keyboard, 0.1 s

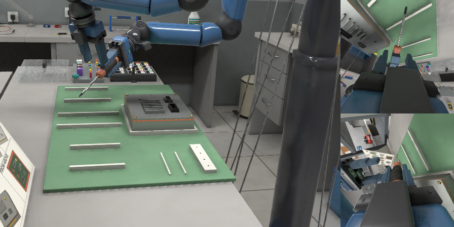R -192 331 1315, -43 42 -80, 20 91 38, 30. L -215 289 1273, 18 92 34, -88 0 47, 50. Base. Camera 1342, 2 34 94, 100 -5 0

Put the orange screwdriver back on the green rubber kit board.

R> x29 B 3 0 0.0
